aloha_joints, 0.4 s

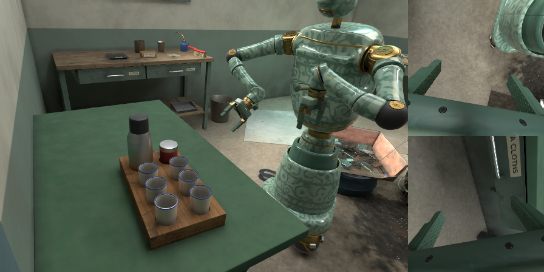R joints 79 44 -118 122 22 -90 49, 493 -185 759, 79 1 -62, 62 -3 79, 109. L joints 71 42 -74 142 120 -131 54, 317 147 862, -1 0 -100, -100 -2 1, 109. Torso joints 250. Base. Camera 1234 804 1297, -46 -76 -45, -87 49 6
[1.246, 0.731, -1.293, 2.478, 2.100, -2.292, 0.942, 0.99, 1.387, 0.771, -2.054, 2.130, 0.390, -1.569, 0.848, 0.99, 0.250, 0.000, 0.000, 0.000]

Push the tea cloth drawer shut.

done
